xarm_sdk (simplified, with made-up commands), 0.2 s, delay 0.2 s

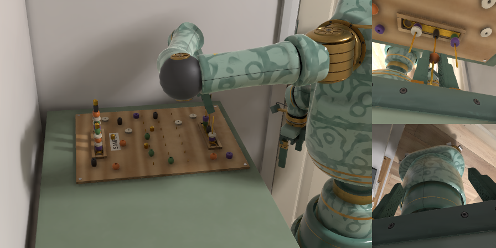R 228 -60 715, 0 0 -100, 0 -100 0, 110. L 389 186 937, -23 -25 -94, 73 -68 0, 17. Base. Camera -252 1215 1583, 49 -71 -50, -81 -59 3
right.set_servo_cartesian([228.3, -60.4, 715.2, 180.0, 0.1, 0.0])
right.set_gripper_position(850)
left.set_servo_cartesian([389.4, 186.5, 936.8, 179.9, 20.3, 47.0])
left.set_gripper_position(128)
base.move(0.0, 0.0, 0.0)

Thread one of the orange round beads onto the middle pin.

right.set_servo_cartesian([228.3, -60.5, 715.2, 180.0, 0.0, 0.0])
left.set_servo_cartesian([389.8, 186.6, 891.8, 179.6, 20.1, 47.0])
left.set_gripper_position(0)
